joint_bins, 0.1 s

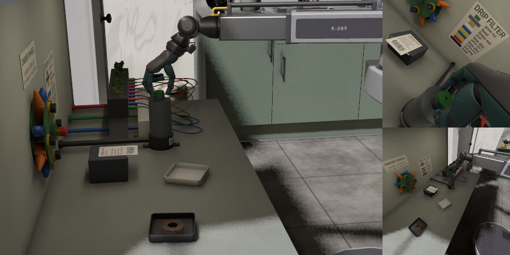R joints 18 89 186 16 -56 -29, 790 -174 991, -2 -1 -100, 99 11 -2, 37, tips 15 22 122, 24 73 123, 6 74 123, -9 32 78, -18 32 69. Torso joints 705. Camera 906 1580 1486, -12 -94 -33, -99 13 -2

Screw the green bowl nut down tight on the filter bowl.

132 128 141 144 109 89 82 128 131 128 128 125 128 128 125 128 128 128 128 128 128 128 128
